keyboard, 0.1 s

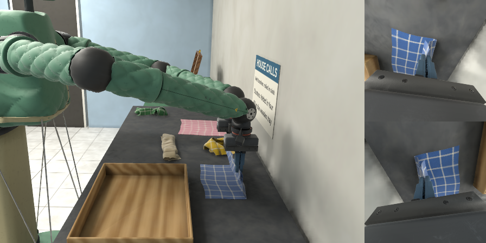R 208 487 1046, 0 100 0, -100 0 0, 2. L 204 486 1242, 0 100 0, 100 0 0, 2. Base. Camera 1431, 1 29 96, 100 -2 0

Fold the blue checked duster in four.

R> a6 f3 s1 x2 L> a6 f4 s1 x2
